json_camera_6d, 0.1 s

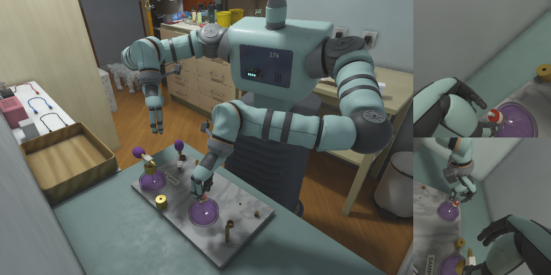R -133 -36 714, 4 83 56, 7 56 -83, 44, tips 12 11 105, 18 67 105, 4 68 105. L -8 139 635, 1 83 56, 59 -46 67, 14, tips 13 -20 104, 13 -58 105, 6 -36 62. Base. Camera 591, -4 -82 -57
{"right": {"position": [-0.133, -0.036, 0.714], "rotation": [0.996, -0.079, 0.037, 0.075, 0.560, -0.825], "gripper": 0.044, "thumb": [0.012, 0.011, 0.105], "index": [0.018, 0.067, 0.105], "middle": [0.004, 0.068, 0.105]}, "left": {"position": [-0.008, 0.139, 0.635], "rotation": [-0.809, -0.321, 0.493, 0.588, -0.459, 0.666], "gripper": 0.014, "thumb": [0.013, -0.020, 0.104], "index": [0.013, -0.058, 0.105], "middle": [0.006, -0.036, 0.062]}, "base": [0.000, 0.000, 0.000]}

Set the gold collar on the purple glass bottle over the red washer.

{"right": {"position": [-0.133, -0.036, 0.714], "rotation": [0.996, -0.078, 0.037, 0.075, 0.560, -0.825], "gripper": 0.044, "thumb": [0.012, 0.011, 0.105], "index": [0.018, 0.068, 0.105], "middle": [0.003, 0.068, 0.105]}, "left": {"position": [-0.009, 0.127, 0.627], "rotation": [-0.808, -0.322, 0.493, 0.589, -0.459, 0.666], "gripper": 0.014, "thumb": [0.013, -0.020, 0.104], "index": [0.013, -0.058, 0.105], "middle": [0.006, -0.036, 0.063]}, "base": [0.000, 0.000, 0.000]}
